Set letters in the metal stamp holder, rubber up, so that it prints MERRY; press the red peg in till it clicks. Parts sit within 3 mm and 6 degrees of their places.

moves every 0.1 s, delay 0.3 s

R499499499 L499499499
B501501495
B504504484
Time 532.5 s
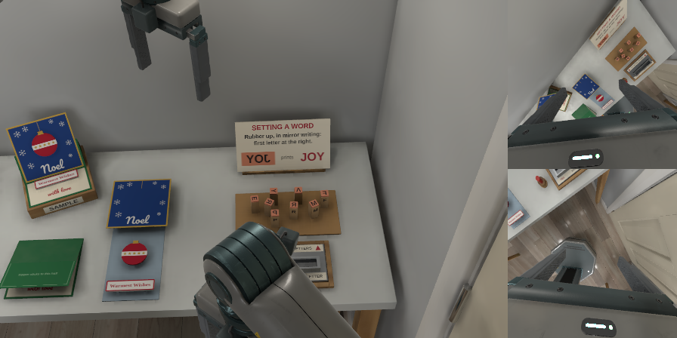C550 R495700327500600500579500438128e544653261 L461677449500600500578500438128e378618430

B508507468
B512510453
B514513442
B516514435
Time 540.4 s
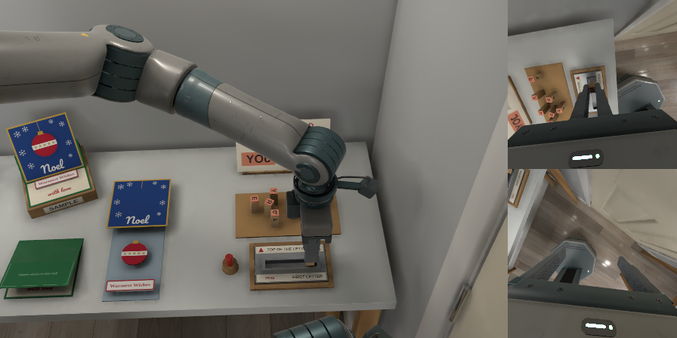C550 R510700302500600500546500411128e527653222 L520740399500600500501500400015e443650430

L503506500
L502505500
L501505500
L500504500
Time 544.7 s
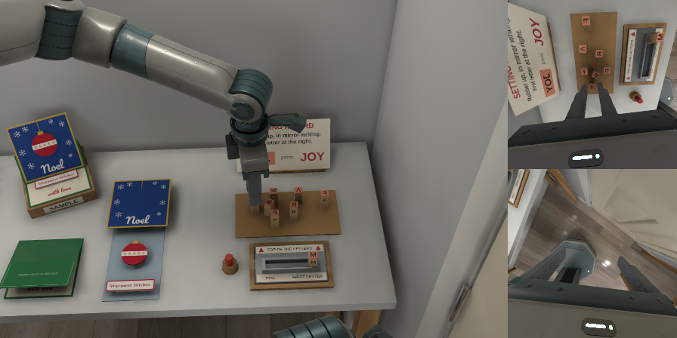C550 R510700302500600500546500411128e527653222 L494741434500600500512500401026e415644448

L499512500500501500484
hold
hold
hold
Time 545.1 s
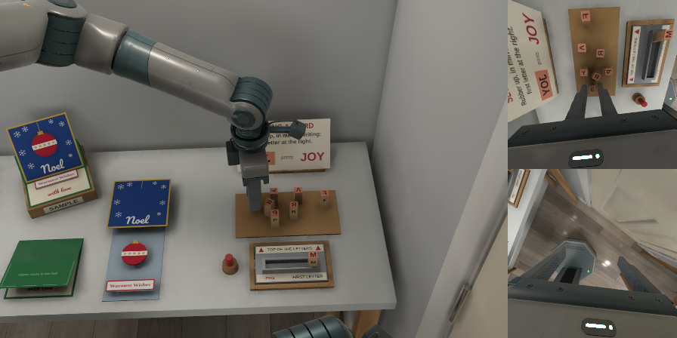C550 R510700302500600500546500411128e527653222 L494746435500600500512500401025e416646447

L500499499500500500494
L500490499
L500479499500501500500
L499468500500506500500
L499463498500514500500e499479511
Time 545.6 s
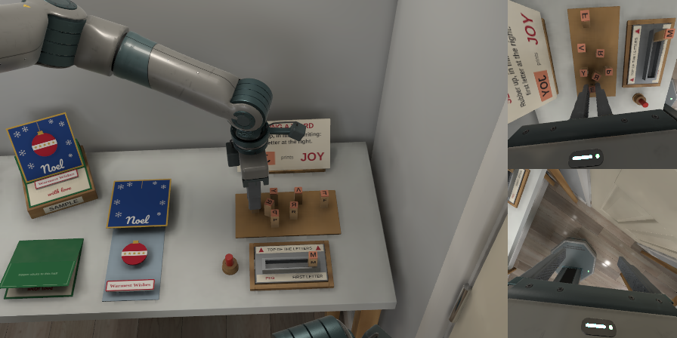C550 R510700302500600500546500411128e527653222 L494746435500600500512500401015e416646446

L502465492500529500500
L507470485500544500500
L515480470500556500500
L523489456500564500500
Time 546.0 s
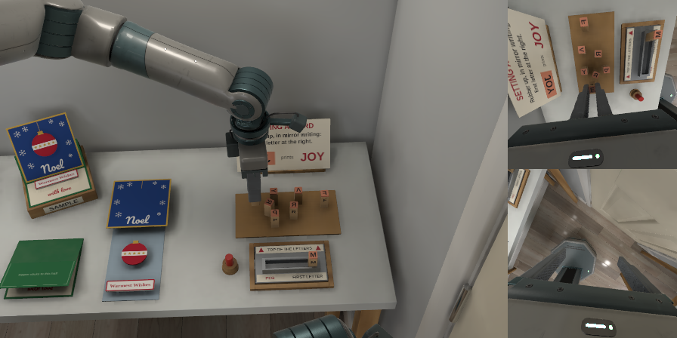C550 R510700302500600500546500411128e527653222 L494739434500600500506500400015e415643449

L529495446500567500500
L531497441500568500500e549498482
L531498441500566500500
L529499443500562500500
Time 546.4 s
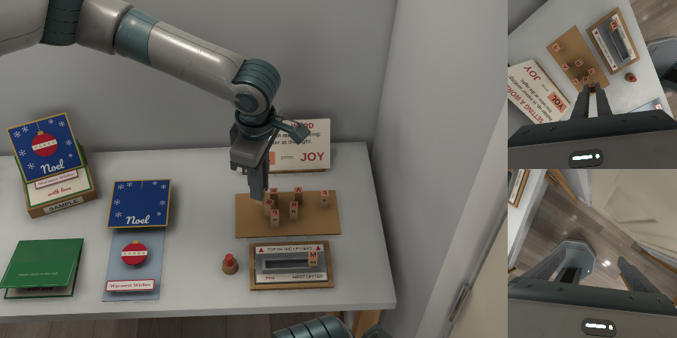C550 R510700302500600500546500411128e527653222 L498731427500600500453500412015e420638449

L524503453500550500500
L518507465500536499500
L510517479500521499500
L504524490
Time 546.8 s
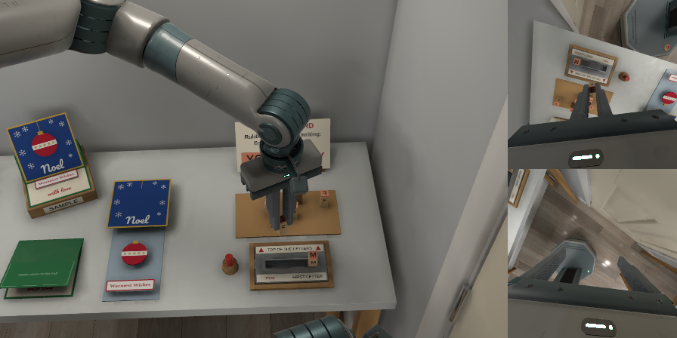C550 R510700302500600500546500411128e527653222 L508731408500600500406500466015e434638443

L500523496
L499516498
L500508499
L499503500500500500500
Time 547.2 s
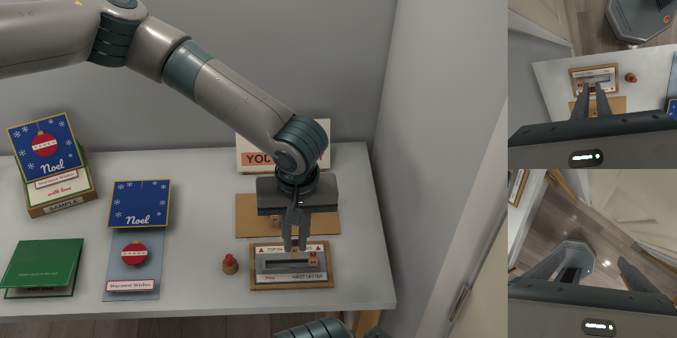C550 R510700302500600500546500411128e527653222 L513735400500600500400500497015e442640438

L499501500
hold
hold
hold
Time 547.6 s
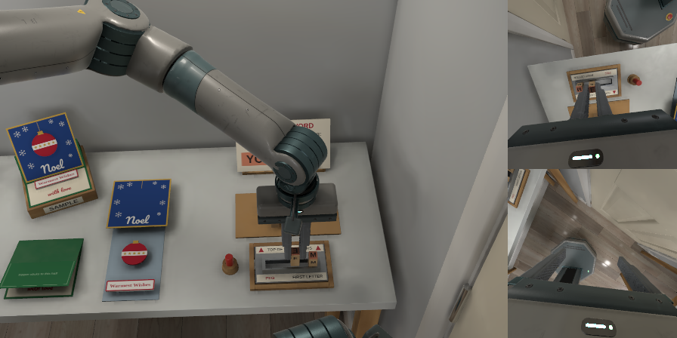C550 R510700302500600500546500411128e527653222 L513740399500600500400500498015e442642436

L499500500
L499502500
L499505500
L499506500
L500506500
L500506500
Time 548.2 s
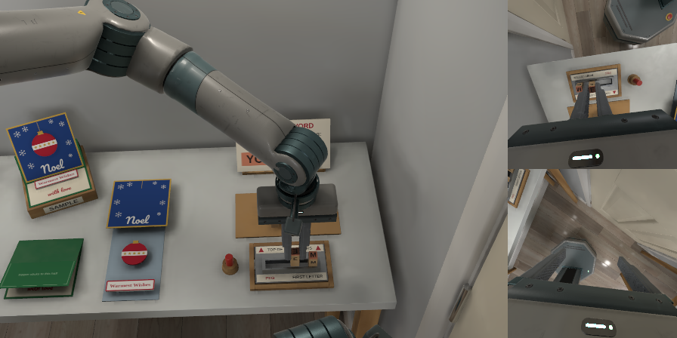C550 R510700302500600500546500411128e527653222 L513741399500600500400500498015e442642436

L500506499
L500505499
L500505499
hold
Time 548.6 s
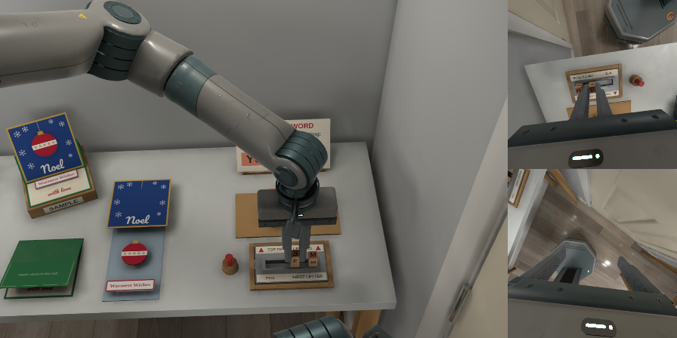C550 R510700302500600500546500411128e527653222 L513743399500600500400500498015e442644435

hold
hold
L499500499500500500510
L499500499500500500505
